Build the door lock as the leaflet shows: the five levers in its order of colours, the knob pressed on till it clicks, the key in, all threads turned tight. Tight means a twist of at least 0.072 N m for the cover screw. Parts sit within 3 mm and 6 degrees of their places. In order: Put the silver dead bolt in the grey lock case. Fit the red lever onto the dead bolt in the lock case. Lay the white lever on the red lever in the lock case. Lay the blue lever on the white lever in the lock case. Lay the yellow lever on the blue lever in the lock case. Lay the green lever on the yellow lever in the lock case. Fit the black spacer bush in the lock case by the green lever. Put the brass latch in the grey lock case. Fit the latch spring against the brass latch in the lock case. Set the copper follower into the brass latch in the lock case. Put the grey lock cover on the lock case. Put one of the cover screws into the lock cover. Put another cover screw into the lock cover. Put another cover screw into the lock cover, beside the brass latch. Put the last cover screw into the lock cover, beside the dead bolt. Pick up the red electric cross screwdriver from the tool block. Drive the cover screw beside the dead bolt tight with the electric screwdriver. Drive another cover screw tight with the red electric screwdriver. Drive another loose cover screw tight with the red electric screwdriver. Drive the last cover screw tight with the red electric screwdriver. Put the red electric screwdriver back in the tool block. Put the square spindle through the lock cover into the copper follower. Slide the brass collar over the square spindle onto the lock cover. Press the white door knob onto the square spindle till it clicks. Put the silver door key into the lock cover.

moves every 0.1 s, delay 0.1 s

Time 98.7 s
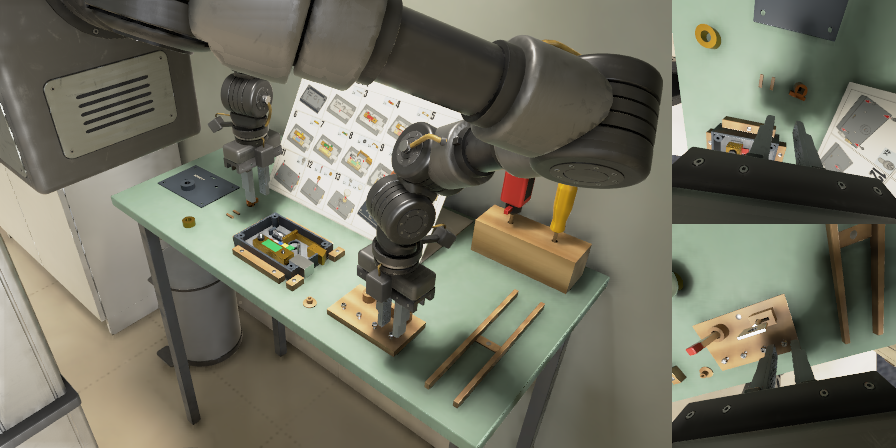C535 R521655406500600500568500427020e559553368 L459652499501600500567500574027e419549528

L487506520
L492504513501501501500
hold
L499501501500500500500
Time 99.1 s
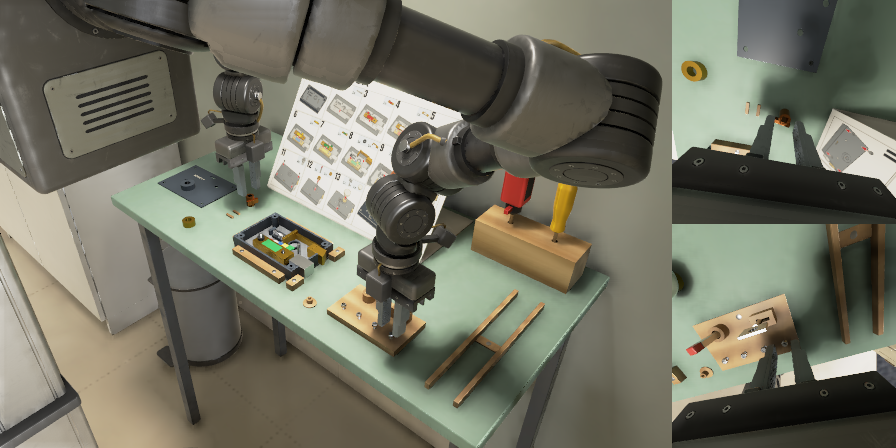C535 R521655406500600500568500427020e559553368 L454655507500600500568500573027e411549532

L500500500
hold
hold
hold
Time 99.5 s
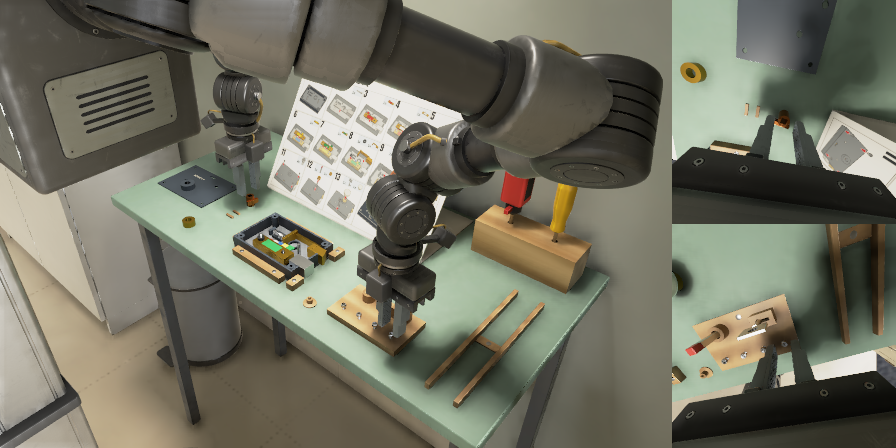C535 R521655406500600500568500427020e559553368 L453655507500600500568500574027e411549532

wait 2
L501502499
L501505499
L500508499
L500509500
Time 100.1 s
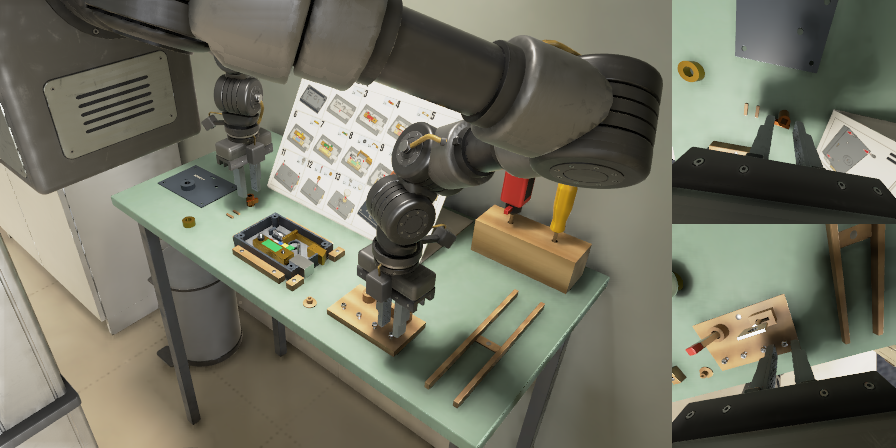C535 R521655406500600500568500427020e559553368 L454656506500600500568500574027e411550532

L500506501
L500503500
hold
hold
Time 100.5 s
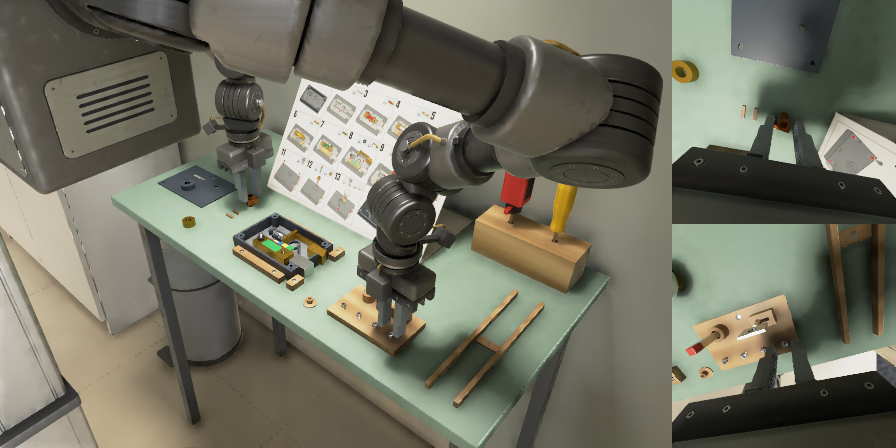C535 R521655406500600500568500427020e559553368 L454658507500600500568500574027e411552531

L499500500500500500473
hold
hold
hold
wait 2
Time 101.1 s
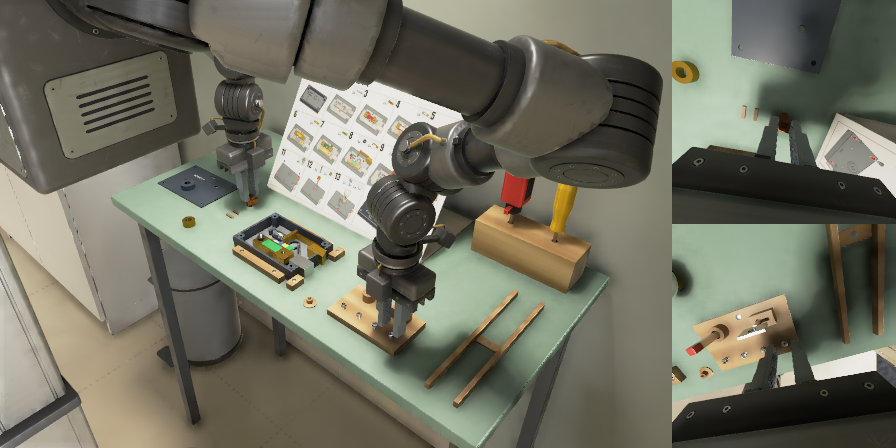C535 R521655406500600500568500427020e559553368 L454658507500600500568500574017e411552531

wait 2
L500498500
L500496500
L501493499500502500500
L502490498500506500500
L504488494500512500500
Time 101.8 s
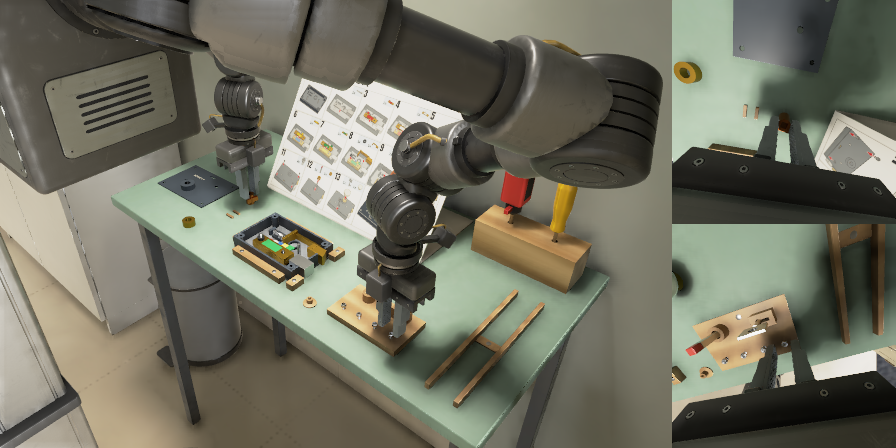C535 R521655406500600500568500427020e559553368 L454657506500600500569500572017e411551532

R500500500 L506488491500519500500e513487499
L508488487500527500500
L511488484500535500500
L513488481500542501500
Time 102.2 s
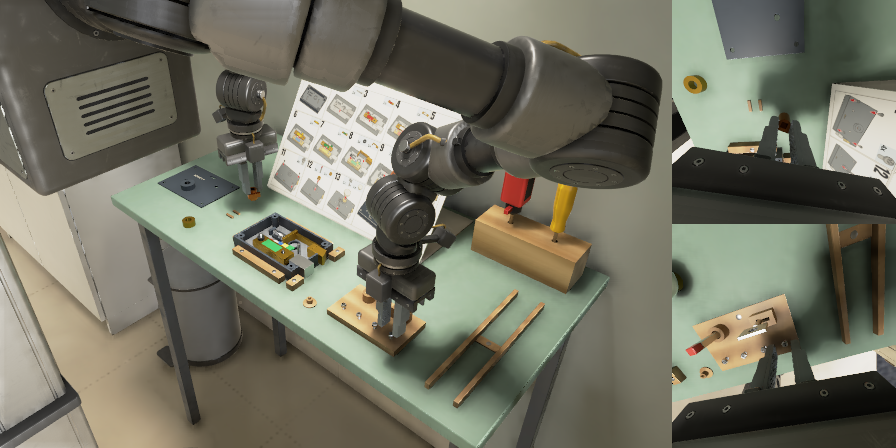C535 R521655406500600500568500427020e559553368 L457651502500600500588500547017e416546531

L514488479500546501500e528484488
L515489477500549500500e529483486
L515491477500550500500e527485485
L515494477500550500500e527488483
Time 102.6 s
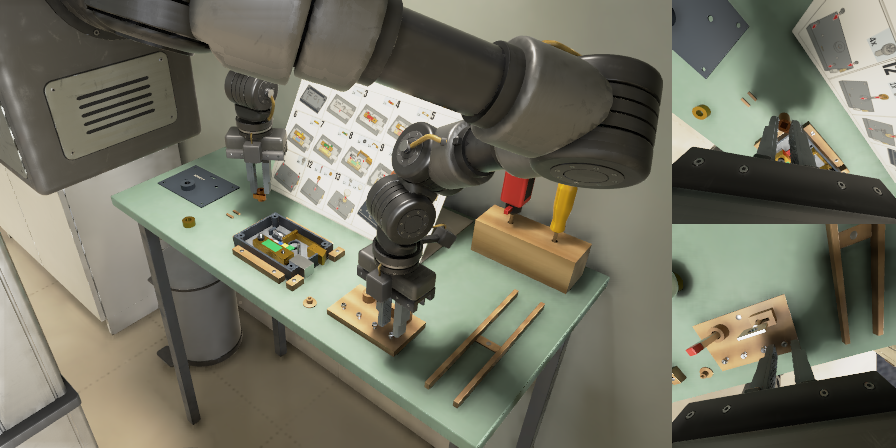C535 R521655406500600500568500427020e559553368 L463647493500600500598500481017e426540527

L515497477500550500500e523495483
L515499477500550500500e520499483
L515500477500551500500e519501482
L515500477500551500500e517505482
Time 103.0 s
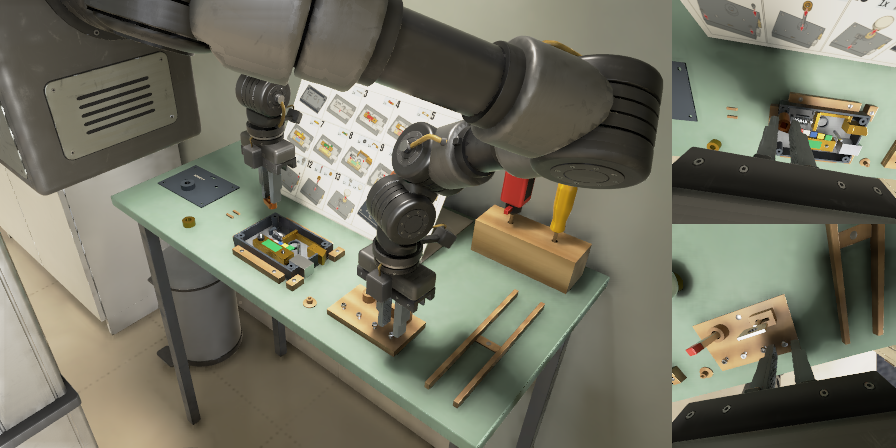C535 R521655406500600500568500427020e559553368 L469646484500600500561500421017e437537520

L515501477500550500500e518501481
L515503478499548500500e516505481
L515505479499546500500e514506482
L512508482500539500500e509514484
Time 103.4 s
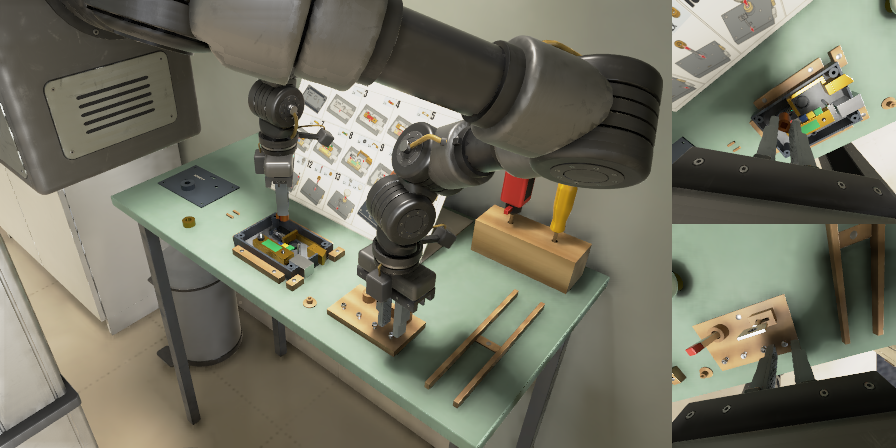C535 R521655406500600500568500427020e559553368 L476647474499600500494500400017e444538512

L510510486500532499500e507513486
L506511490500524499500e504512490
L504511492500518500500e501514492
L502509496500509500500e499512496
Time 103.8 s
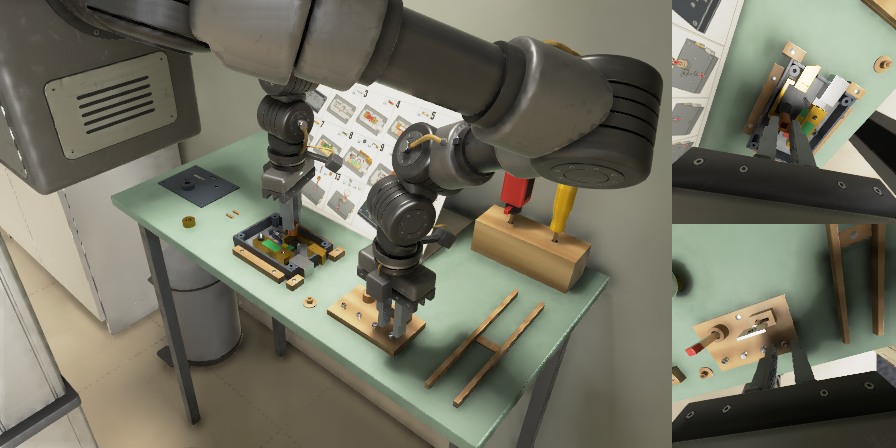C535 R521655406500600500568500427020e559553368 L479651469500600500452500412017e447543506

L501506499500504500500e499507498
hold
L500500500
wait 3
L500500500
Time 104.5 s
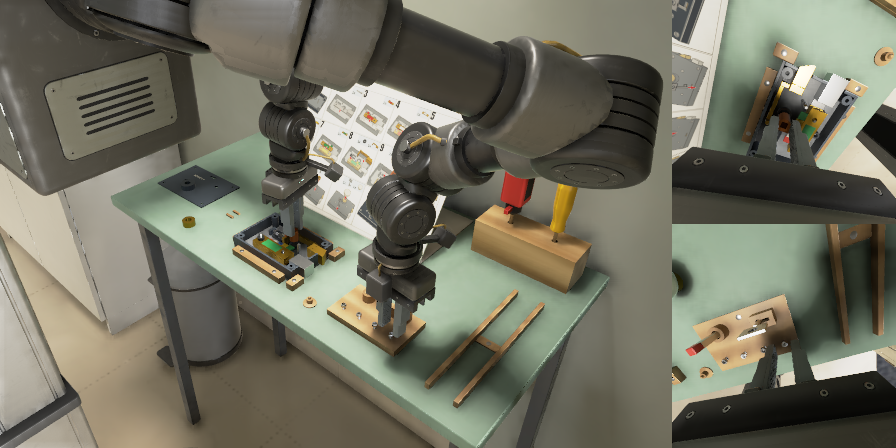C535 R521655406500600500568500427020e559553368 L480653468500600500447500415017e447547504

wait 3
L500501499502500498500
L501503498504501496500
L500504498505501496500
L499505499504500497500
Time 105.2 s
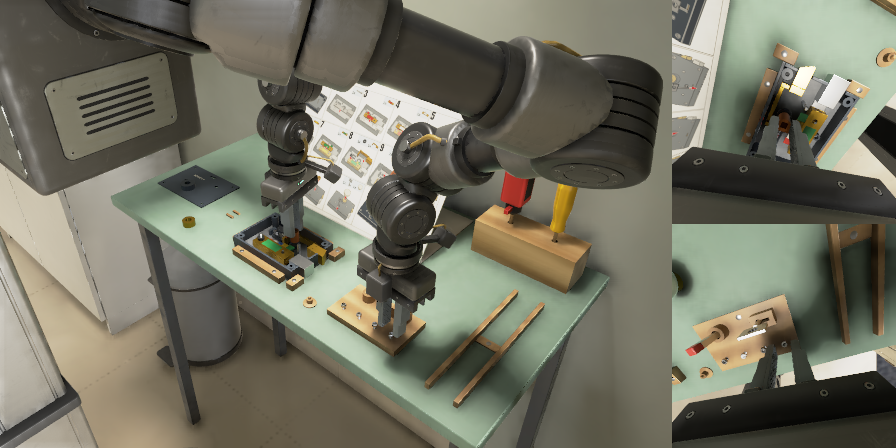C535 R521655406500600500568500427020e559553368 L480654468503600503447504415017e447548504

L499504500502500498500
L499503501
L499502502
L499502501
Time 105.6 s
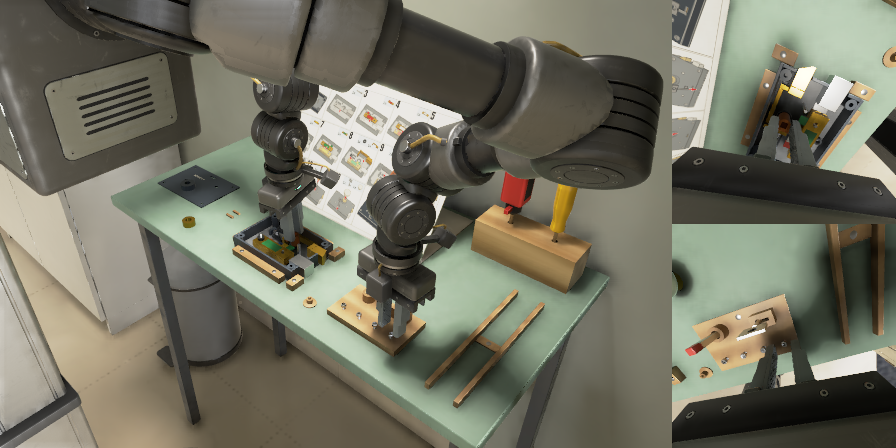C535 R521655406500600500568500427020e559553368 L480656468506600506447508416017e448549503

L499501499
L499501498
L499501499499500501500
L500502500498500502500
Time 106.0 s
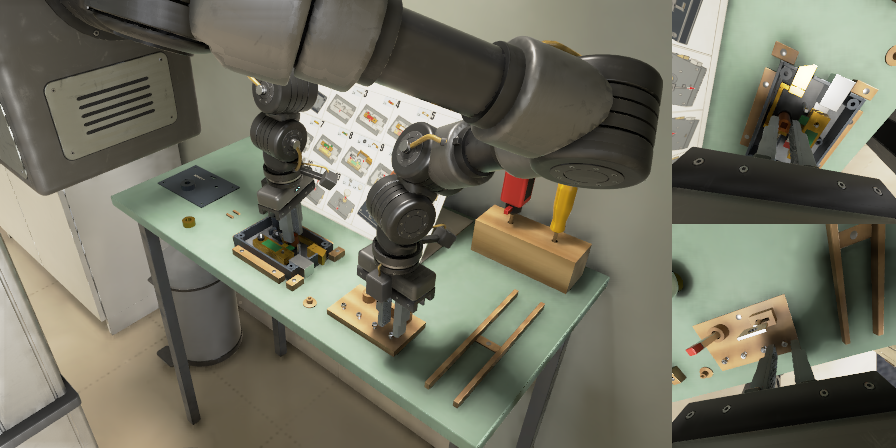C535 R521655406500600500568500427020e559553368 L480656468506600507447509416017e447549503

hold
L500500500
hold
hold
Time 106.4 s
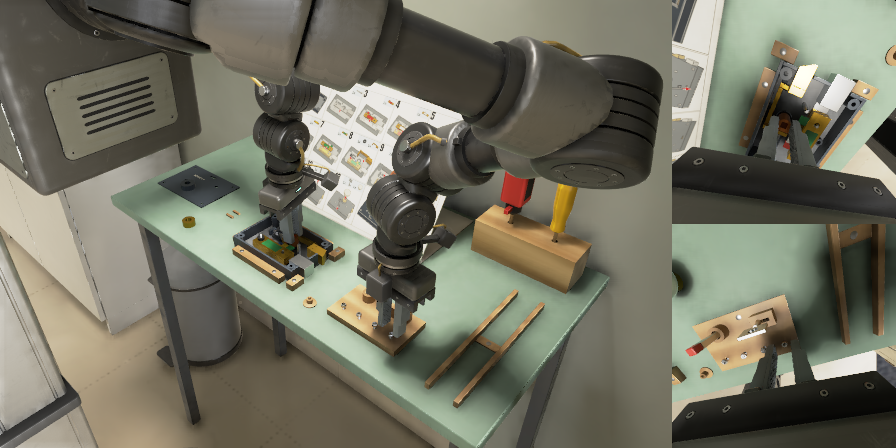C535 R521655406500600500568500427020e559553368 L480657468504600505447506416017e447550503

L500500500498500501500
L501501500497500502500
L501502501497500503500
L501502501497500503500
hold
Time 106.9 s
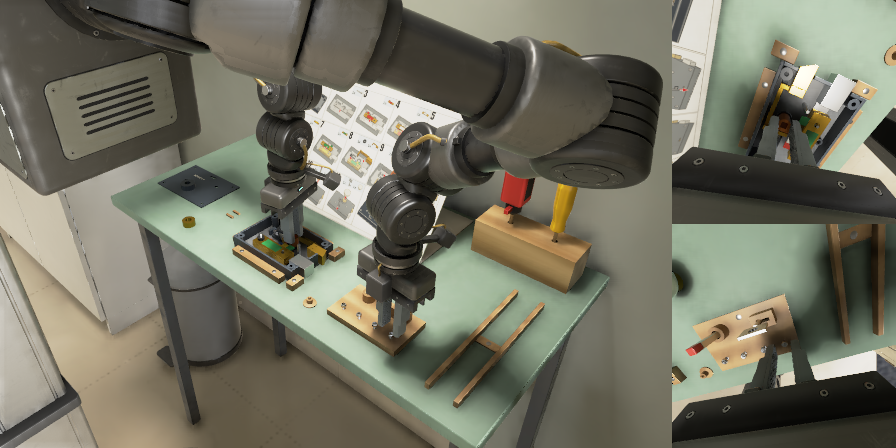C535 R521655406500600500568500427020e559553368 L480657468501600502447502415017e447550503

hold
hold
L500501500500500500510
L500501500500500500506
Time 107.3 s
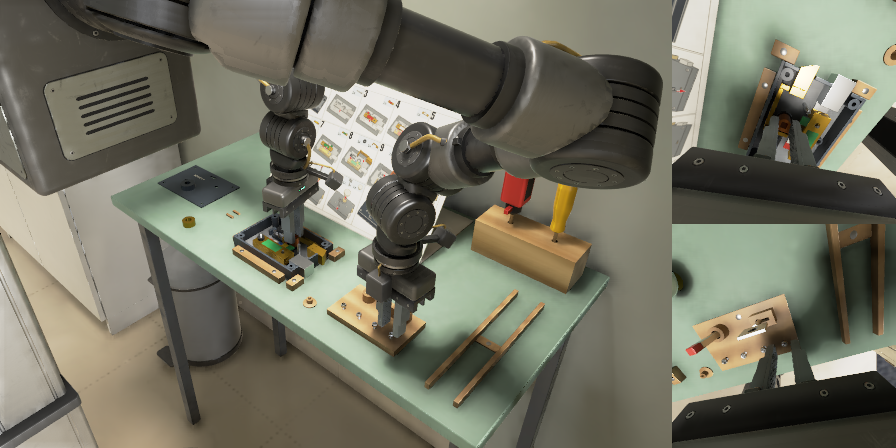C535 R521655406500600500568500427020e559553368 L480657468500600500447500415017e447550503

hold
hold
hold
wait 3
L500497500
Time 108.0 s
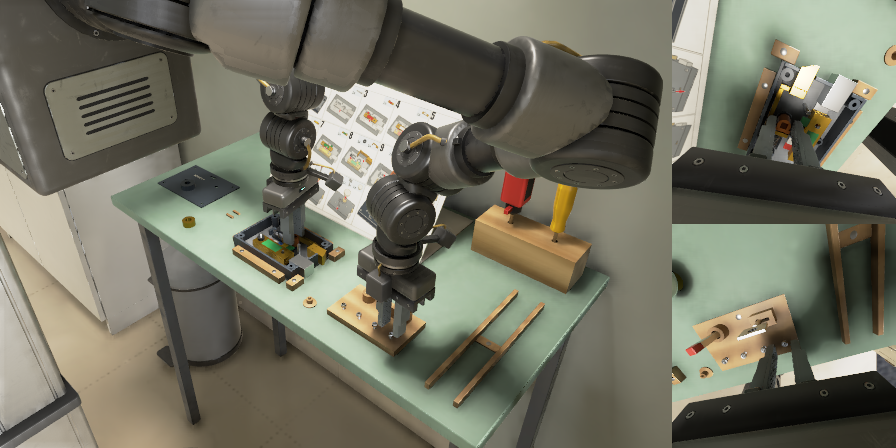C535 R521655406500600500568500427020e559553368 L480658468500600500447500415023e447550503

L499494500
L498491502
L494489505500501500503
L487489511500503500500
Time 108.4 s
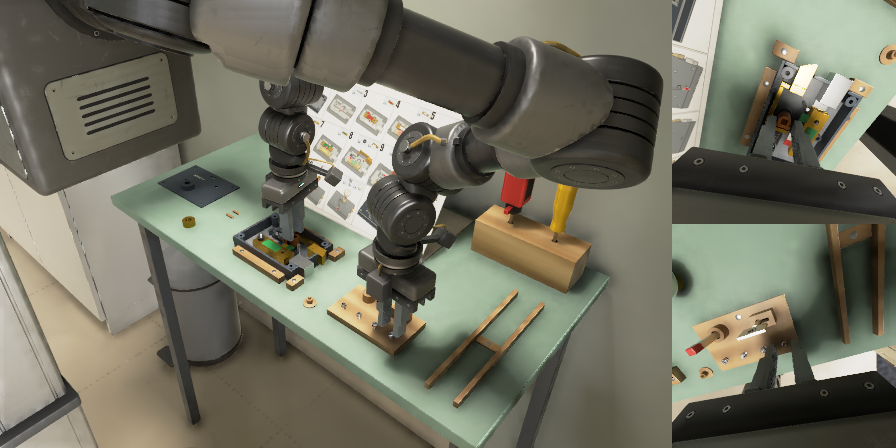C535 R521655406500600500568500427020e559553368 L479655469500600500446500416023e447549504

L480490518500505500506
L471492526500506500500
L462495533500508500508
L455498540500510500500e458496540
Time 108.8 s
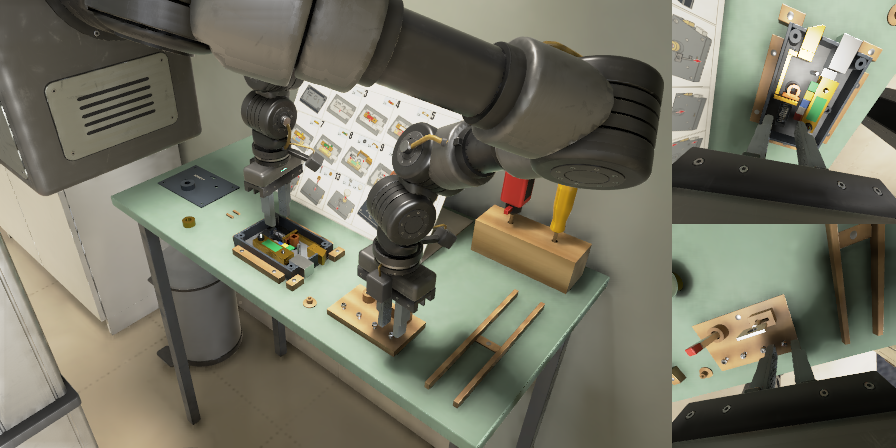C535 R521655406500600500568500427020e559553368 L470651477500600500440500420038e441544513

L451501544500511500506e450498541
L447504546500511501500e440504540
L447505546500512501500e437504535
L447506545500512500500e431506530
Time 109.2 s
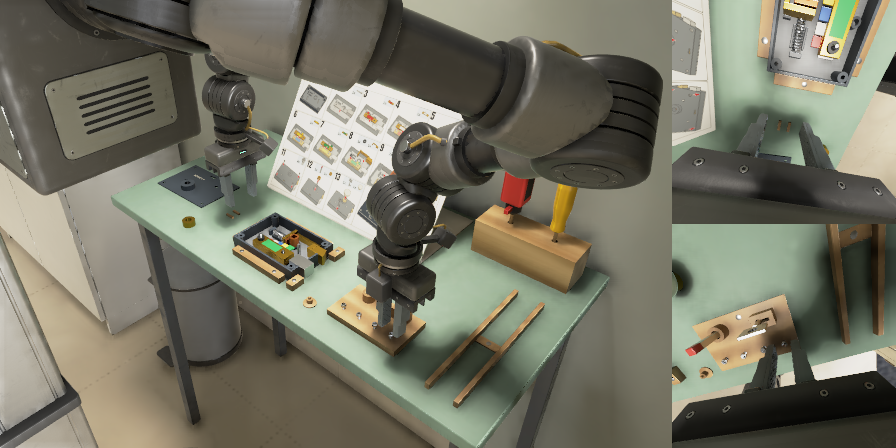C535 R521655406500600500568500427020e559553368 L449652495500600500428500430046e421543529

L449506546500511500500e431501525
L451507542500510500500e438498518
L456506539500510500503e441500512
L463506533500509500500e450501507
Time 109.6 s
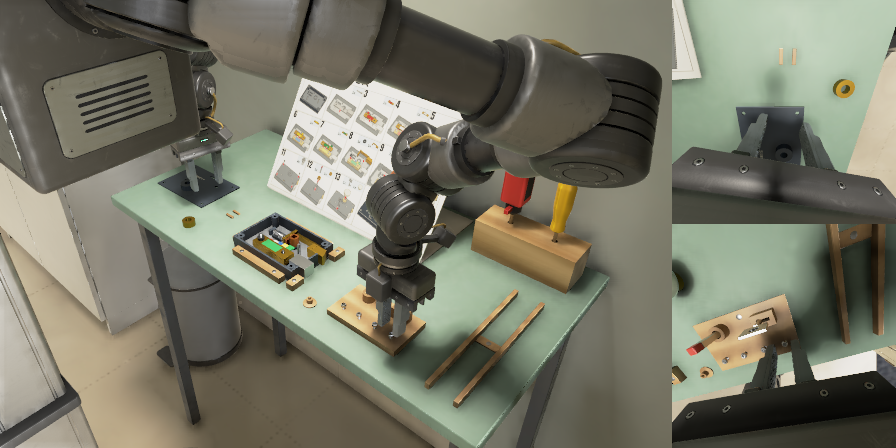C535 R521655406500600500568500427020e559553368 L428654513500600500418500443046e393544540

L471505525500507500500
L480504517500504500500
L489503510500502500500
L495501505
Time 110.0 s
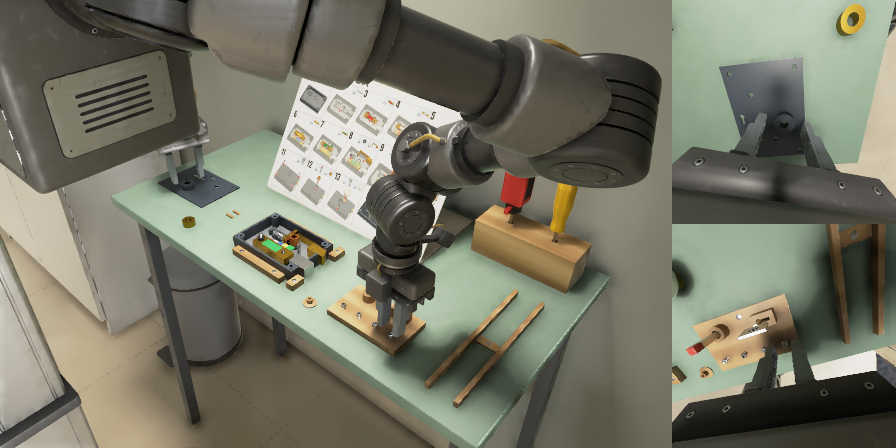C535 R521655406500600500568500427020e559553368 L417656523500600500413500450049e377544542

hold
hold
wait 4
L501503500
L501507500
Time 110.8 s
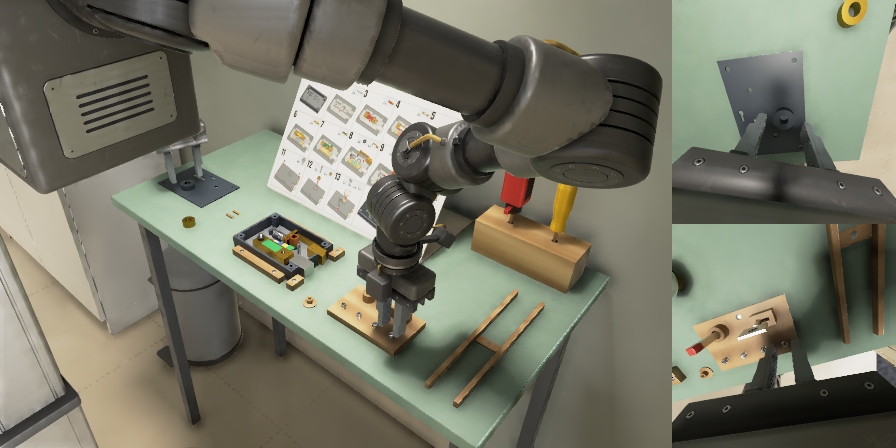C535 R521655406500600500568500427020e559553368 L416657524500600500413500450049e376543542

L500512500
L500514499
L499511499
L500505500500501500500
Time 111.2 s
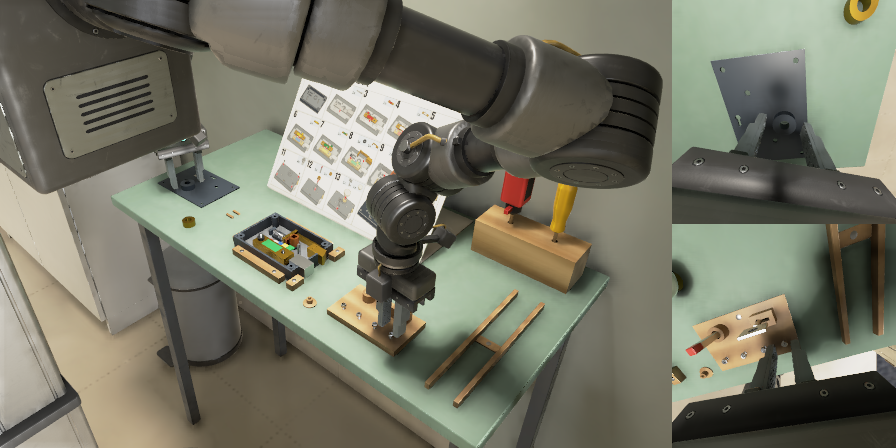C535 R521655406500600500568500427020e559553368 L416661524500600500413500450049e377546541

hold
hold
hold
L500500500500500500460
L500500500500500500460
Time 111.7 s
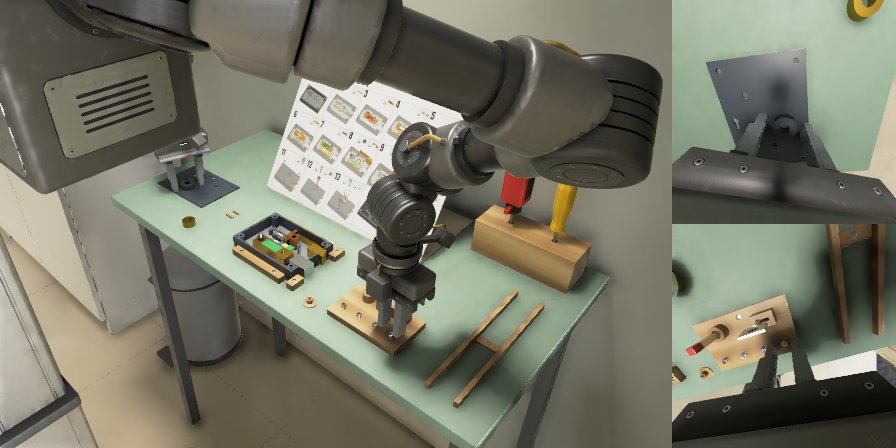C535 R521655406500600500568500427020e559553368 L416662524500600500413500451049e377547541

L500500500500500500460
L500499500500499500470
hold
L500499500500500500500
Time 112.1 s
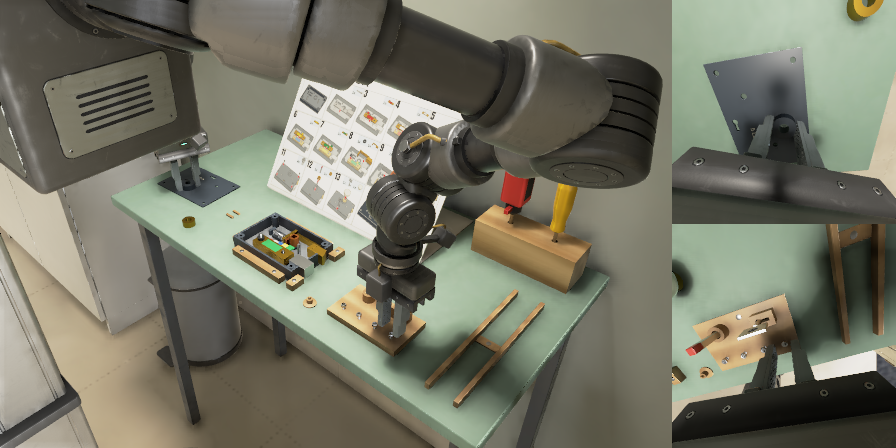C535 R521655406500600500568500427020e559553368 L416662524500600500413500451030e377547541

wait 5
L500498499
hold
hold
L500499500
hold
L500498500
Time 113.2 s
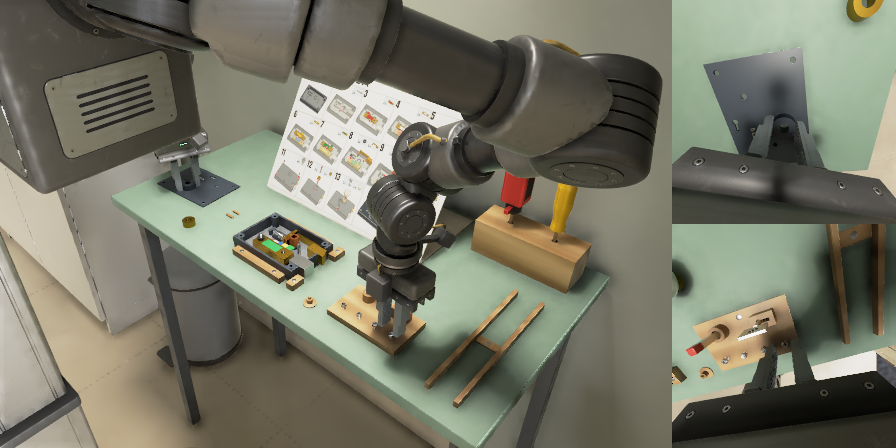C535 R521655406500600500568500427020e559553368 L416662524500600500413500451030e377547541

L500496500
L501493499500498500500
L503490497500495500500
L508488493501490500500
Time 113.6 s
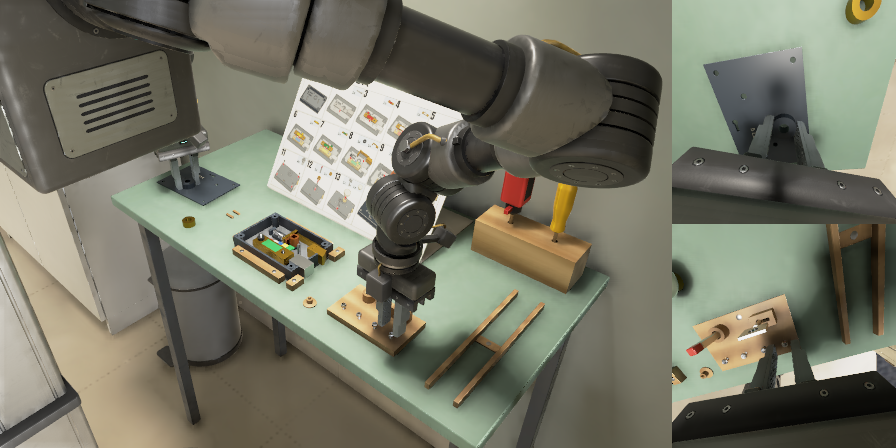C535 R521655406500600500568500427020e559553368 L417661524500600500414499449030e377547541

L514486488501482499500
L521486482500473499500
L526488476500464500500
L531489472500457500500
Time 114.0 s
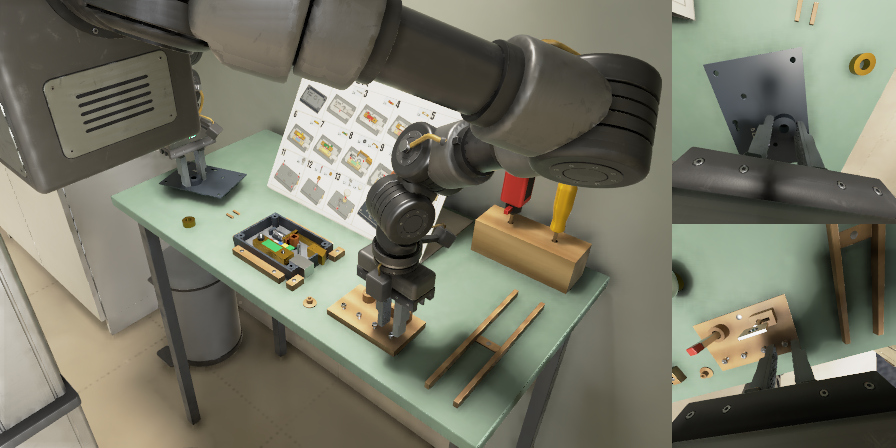C535 R521655406500600500568500427020e559553368 L423656518500600500434500425030e380546541

L536489468500450499500e535509492
L538490467500448499500
L539490466500446500500
L538490465500446500500
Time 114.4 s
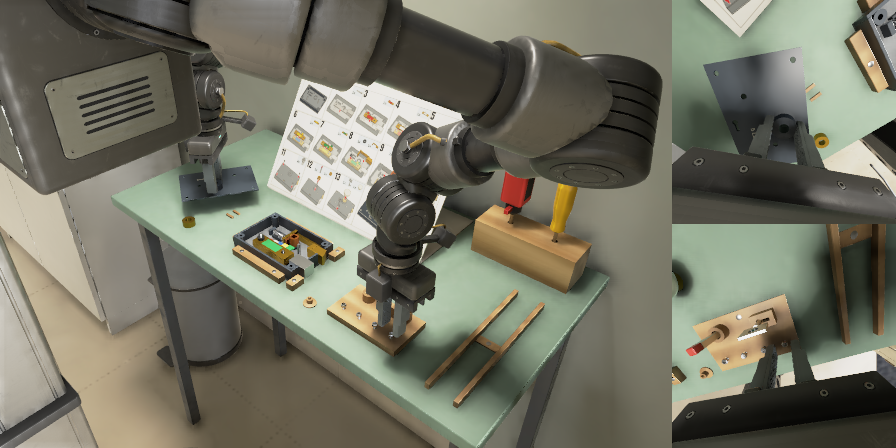C535 R521655406500600500568500427020e559553368 L438652505500600500499500400030e394550538

L538489466501446500500
L538490466501446500500e543507479
L538492466500446499500e546499478
L538495466500446499500e548494476
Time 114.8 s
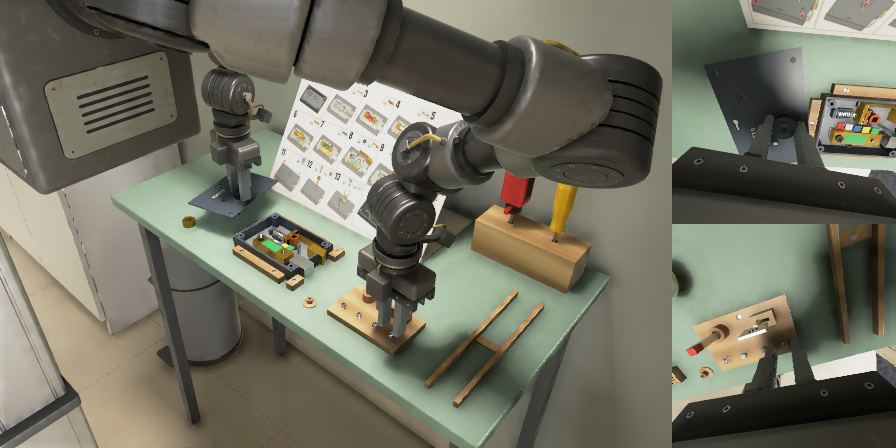C535 R521655406500600500568500427020e559553368 L454648491500600500570500429030e411555530

L538497466500446500500e547495472
L537499467500448500500e543498469
L534501469500451500500e538500469
L529503474500458500500e531501472
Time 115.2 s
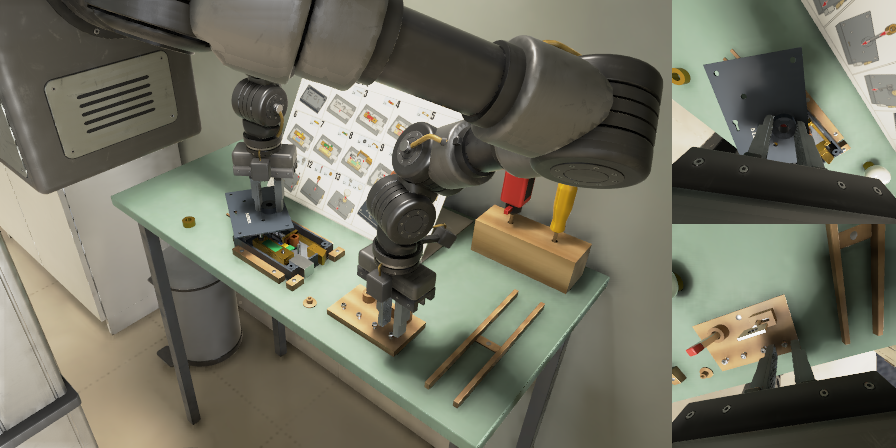C535 R521655406500600500568500427020e559553368 L470648477500600500600500497030e430554519

L524506479500466500500e522505475
L517507485500475500500e513508480
L510505490500484500500e507508487
L505502495500491500500e504504493
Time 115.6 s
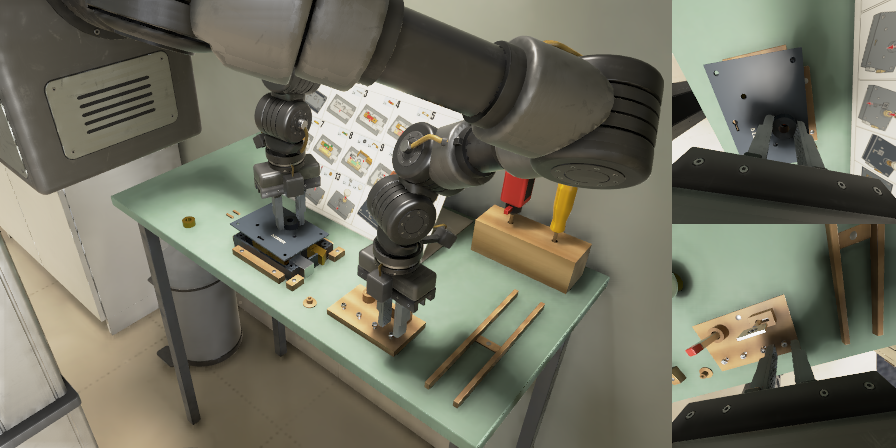C535 R522655406500600500568500427020e559553368 L479651469500600500591500542030e439556508

L502500498
L500499499500499500500
hold
hold
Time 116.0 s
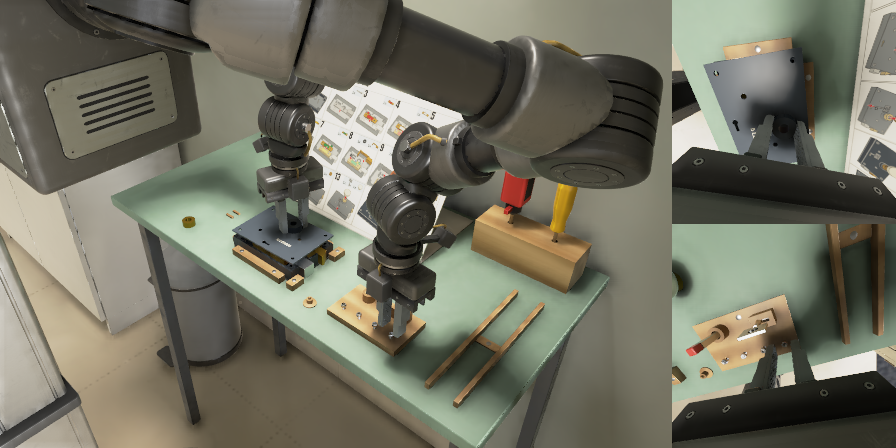C535 R521655406500600500568500427020e559553368 L480652468500600501589499547030e440558506

hold
hold
hold
L500499500
hold
L499499500
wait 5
R500502500 L500500500500502500500
R499505500 L500502500499503500500
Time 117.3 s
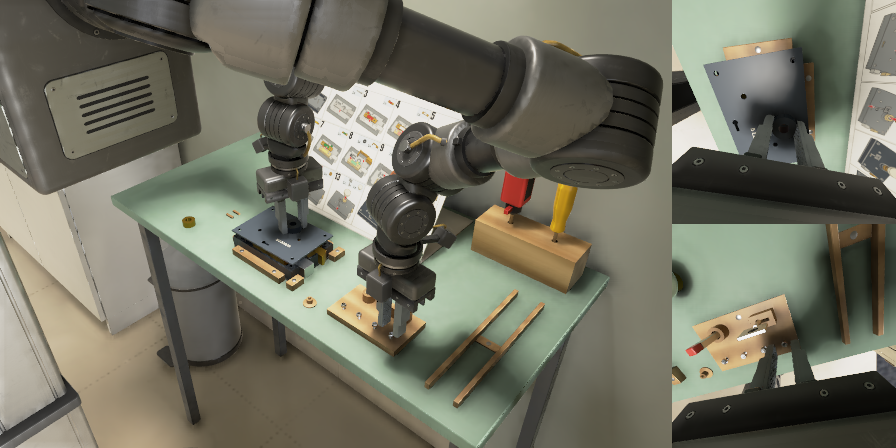C535 R521655406500600500568500427020e559553368 L480652468500600501589499546030e440558506

R499508500 L500506500
R500510500 L500508500500501500500
R500507500 L500506500
R499503499
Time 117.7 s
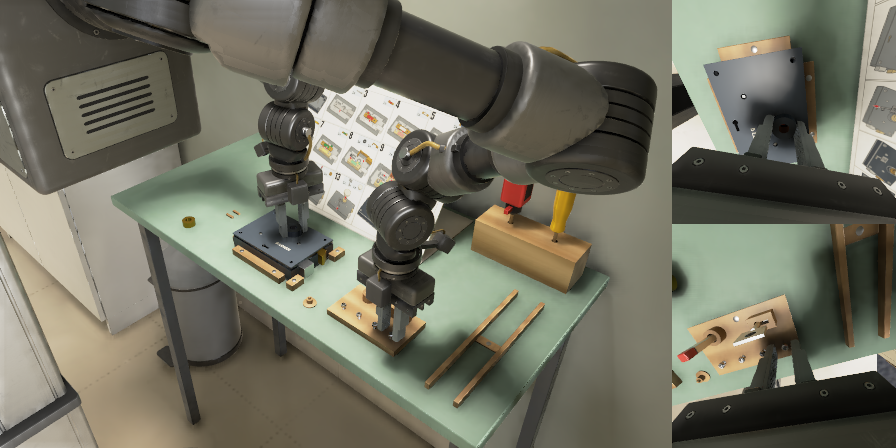C535 R521658406500600500568500427020e558555368 L480655468500600500590500544030e440559506

hold
R500500500
R500500500500500500480
hold
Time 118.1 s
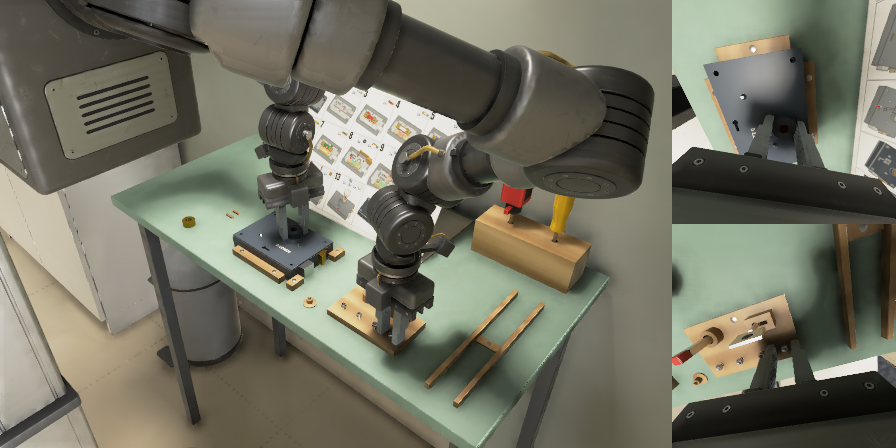C535 R521659406500600500568500427020e558555368 L480655468500600500590500543030e440559505

hold
hold
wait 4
L500500500500500500510
L500500500500500500508
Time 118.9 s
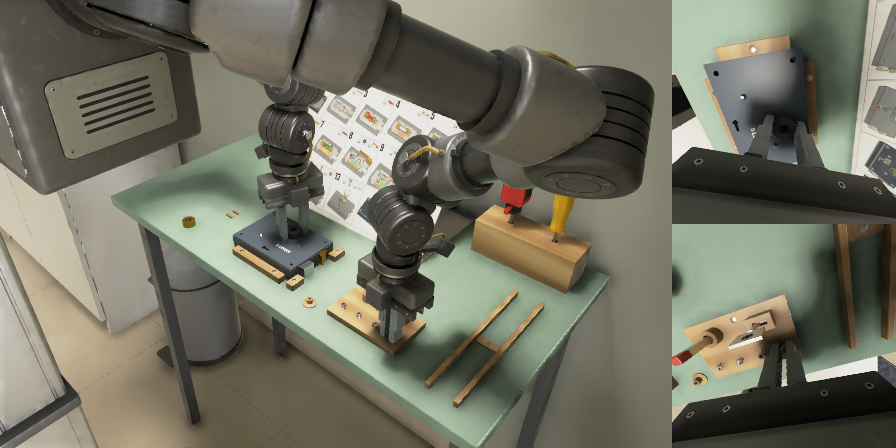C535 R521659406500600500568500427008e558555368 L480655468500600500590500543030e440559505

hold
hold
hold
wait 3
R500495500 L499497500
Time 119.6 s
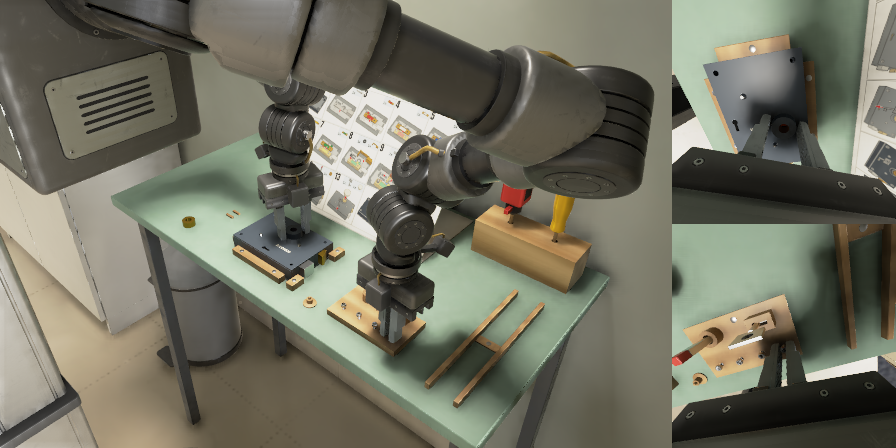C535 R521659406500600500568500427008e558555368 L480655468500600500590500543038e440559505

R500490501 L499493500
R498482503 L498488501
R495475506e505485511 L495486502
R490470515 L488487506
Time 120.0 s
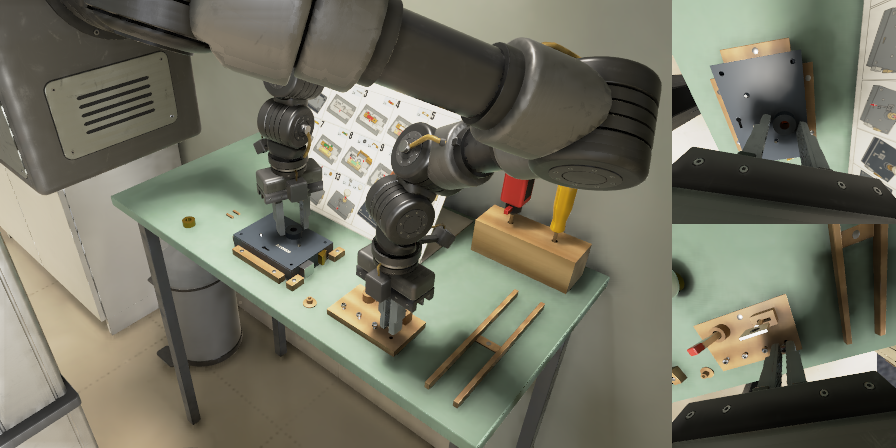C535 R521652407500600501568501426008e559551370 L479651469500600500590499544038e440557508

R484471524 L479491510
R477474535 L469495517500499500500e481490525
R471478545 L459498521500499500503e476487530
R465487553 L448502526e464492534
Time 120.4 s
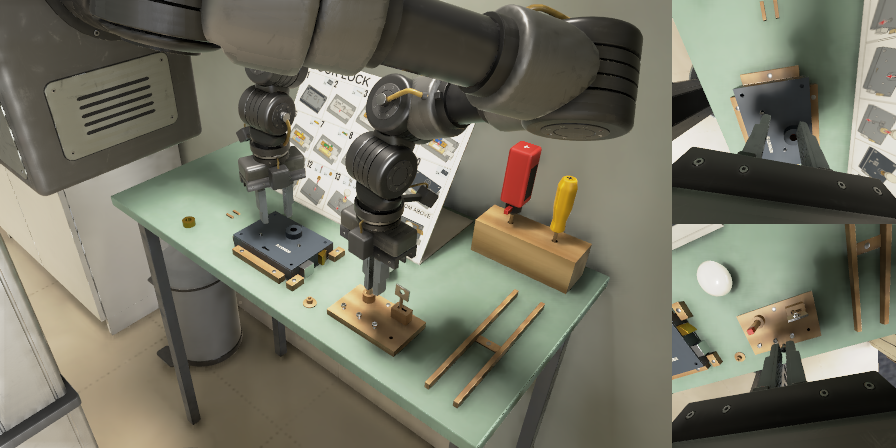C535 R513642418500600500568501427008e559548381 L470648473501600501590499544038e435555514

R462496557e471500570 L441504529499499500504e452498536
R460501559e465495571 L437506531
R460504560e462496564 L437506531
R461505560e458502555 L437506531500499501500
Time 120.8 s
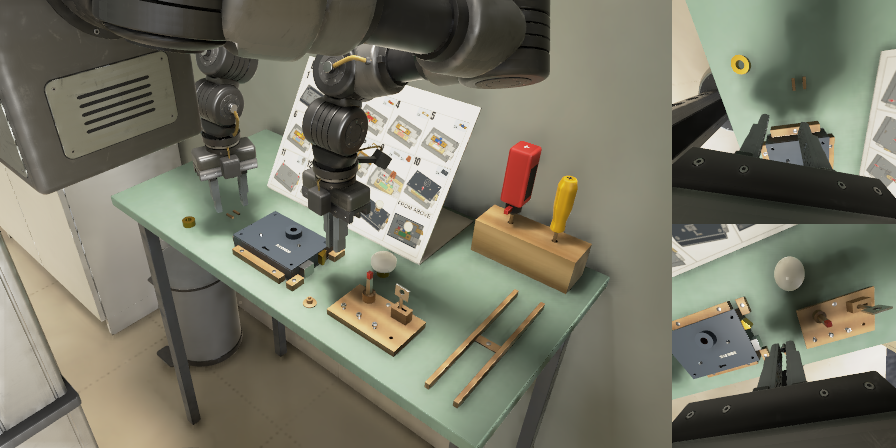C535 R498641442500600500568500427008e547546411 L445650485501600500589499545042e416553528

R461506560e454506549 L437506531
R462506558e452505544 L442506529
R462507556 L446506526
R466509550 L455506522500499500500
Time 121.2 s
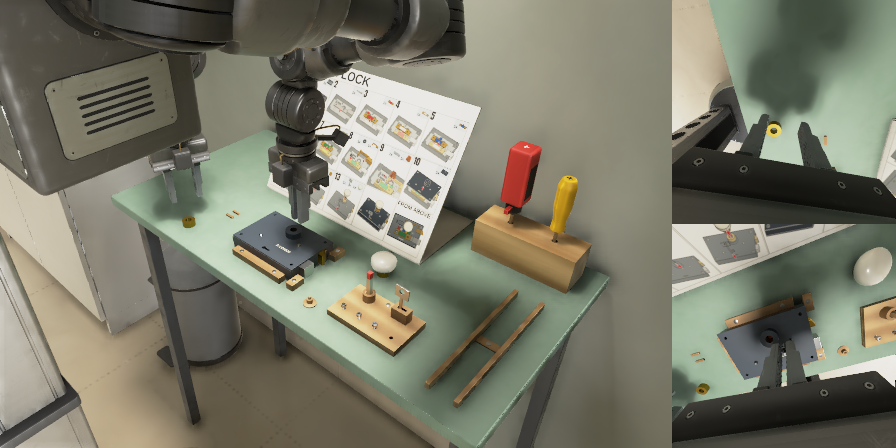C535 R482644466500600499568500427008e528548432 L420653498500600500589500546042e389552538

R472511542 L465506517
R480513532 L477504511
R487515522 L487502506
R494512512 L495501503
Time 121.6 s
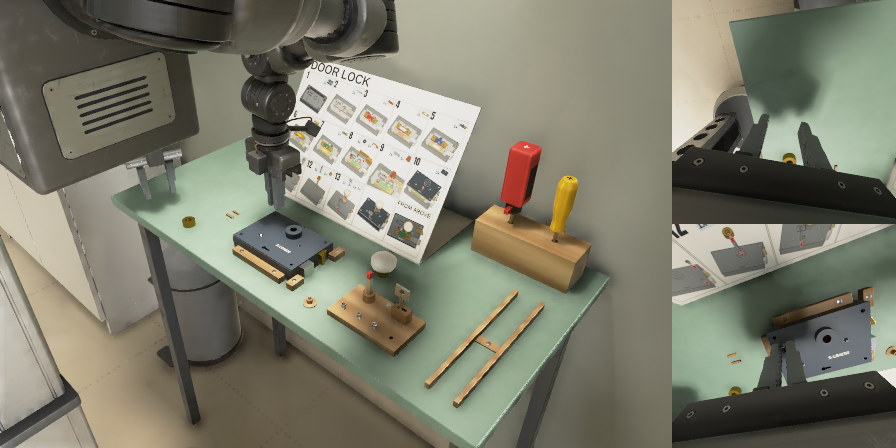C535 R470648483500600499568500427008e509551443 L406655504500600500589500547042e369550540

R498508505
R500504501
hold
R500500500
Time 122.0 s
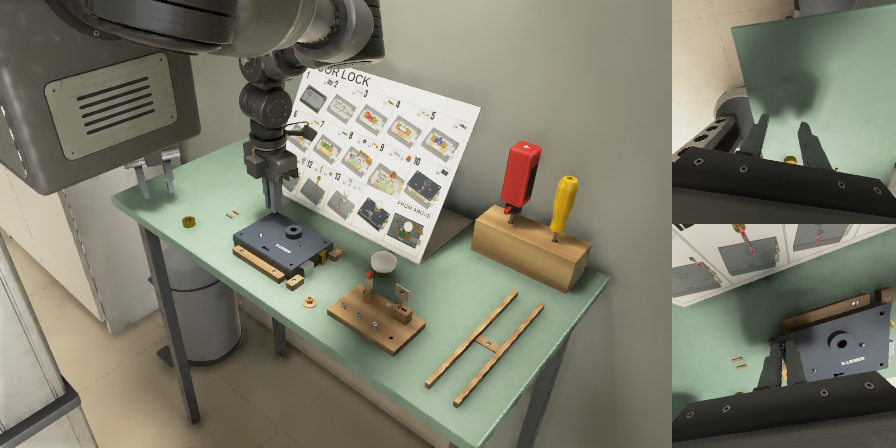C535 R469651485500600500568500427008e504553445 L406655505500600500589500547042e367550540

hold
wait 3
R501500499
hold
R501500499
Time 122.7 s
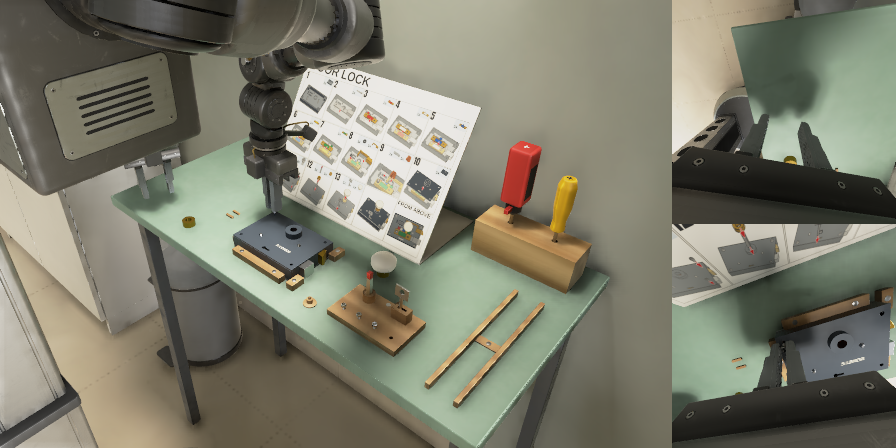C535 R469651485500600500568500427008e504553445 L406655505500600500588500547042e367550540

hold
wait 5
R499501500
R499503500
R499507500
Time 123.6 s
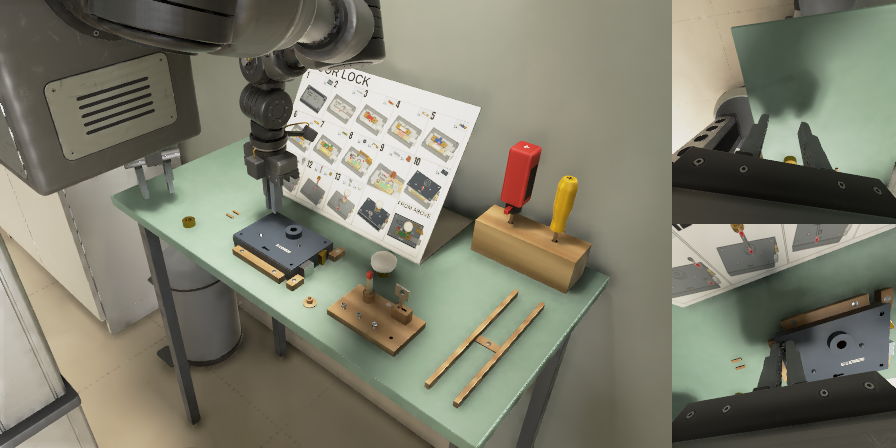C535 R469652485500600500568500427008e504553445 L406655505500600500588500547042e367550540

R500509500
R500507500
R500504500
hold
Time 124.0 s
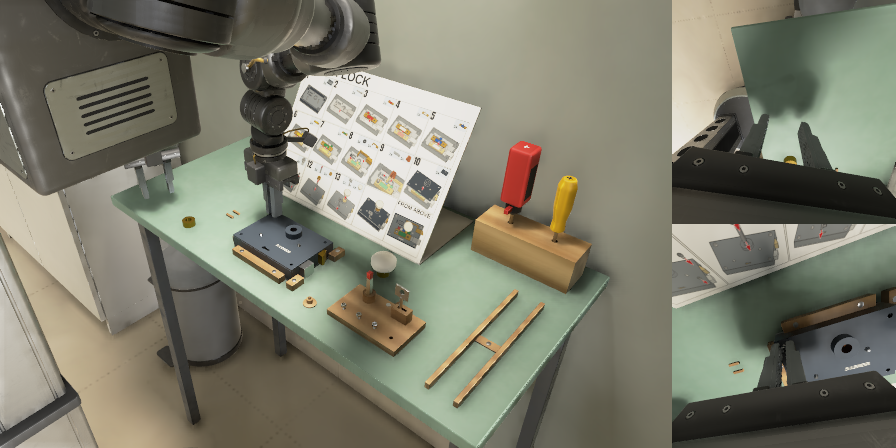C535 R469655485500600500568500427008e503555444 L406655505500600500588500547042e367550540

hold
R500500500500500500510
R500500500500500500506
hold
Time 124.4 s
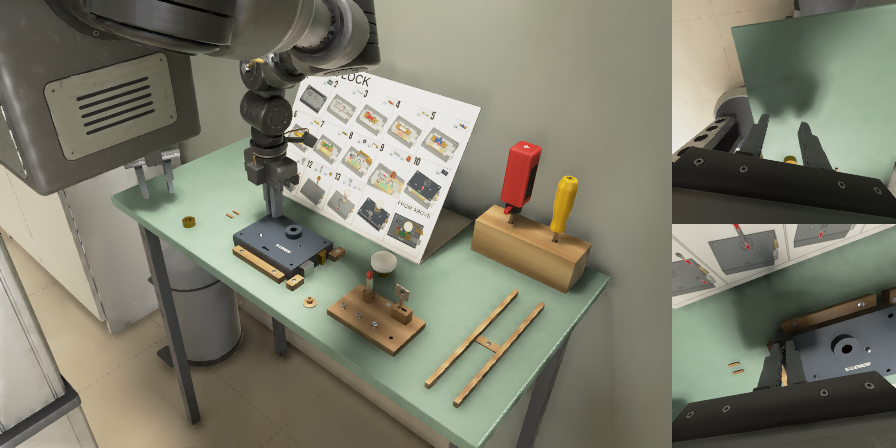C535 R469655485500600500568500427015e502555444 L406655505500600500588500547042e367550540

hold
R500500499 L501499499
hold
hold
